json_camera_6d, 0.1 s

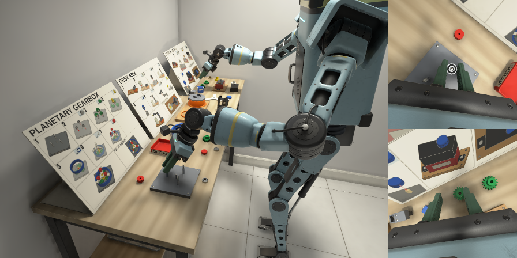R 59 -359 1630, -48 59 65, 49 -43 76, 45. L -95 131 827, -53 78 33, -18 -48 86, 21. Base. Camera 576, 0 -87 -49
{"right": {"position": [0.059, -0.359, 1.630], "rotation": [-0.726, -0.682, 0.090, 0.495, -0.426, 0.757], "gripper": 0.045}, "left": {"position": [-0.095, 0.131, 0.827], "rotation": [-0.829, -0.397, -0.394, -0.179, -0.479, 0.859], "gripper": 0.021}, "base": [0.000, 0.000, 0.000]}

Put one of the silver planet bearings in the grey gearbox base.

{"right": {"position": [0.059, -0.359, 1.630], "rotation": [-0.726, -0.682, 0.090, 0.495, -0.426, 0.757], "gripper": 0.045}, "left": {"position": [-0.095, 0.133, 0.828], "rotation": [-0.829, -0.394, -0.397, -0.179, -0.485, 0.856], "gripper": 0.009}, "base": [0.000, 0.000, 0.000]}
